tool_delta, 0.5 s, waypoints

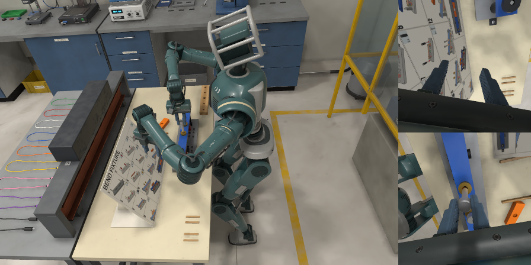R -165 903 1075, 1 100 0, -100 1 5, 21. L -279 882 867, 0 100 -1, 90 0 -43, 54. Base. Camera 1099, -6 67 74, 100 9 0

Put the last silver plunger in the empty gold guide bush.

R500500528500500500481 L501500500 B500500500
